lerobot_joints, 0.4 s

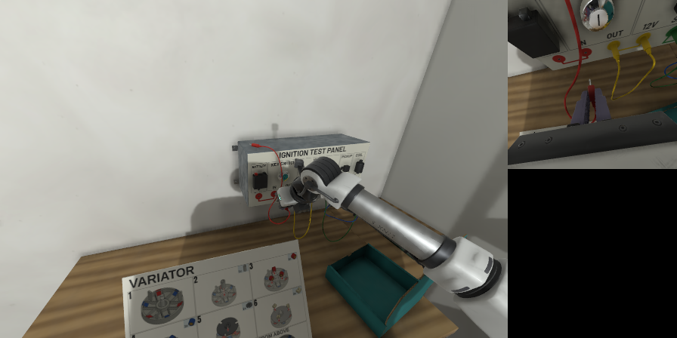R joints 88 100 -66 120 -85 70 25, 714 -144 294, 60 13 -79, 21 -98 1, 12. Torso joints 666. Base. Camera 262 -6 632, 91 -6 -41, -7 -100 0
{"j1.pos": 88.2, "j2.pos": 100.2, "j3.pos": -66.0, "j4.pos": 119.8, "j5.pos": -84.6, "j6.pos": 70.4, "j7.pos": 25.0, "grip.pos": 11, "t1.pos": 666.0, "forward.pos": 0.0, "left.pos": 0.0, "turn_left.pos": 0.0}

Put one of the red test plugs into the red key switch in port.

{"j1.pos": 87.5, "j2.pos": 100.3, "j3.pos": -66.3, "j4.pos": 119.2, "j5.pos": -84.8, "j6.pos": 70.3, "j7.pos": 25.0, "grip.pos": 0, "t1.pos": 666.0, "forward.pos": -0.2, "left.pos": 0.0, "turn_left.pos": 0.0}
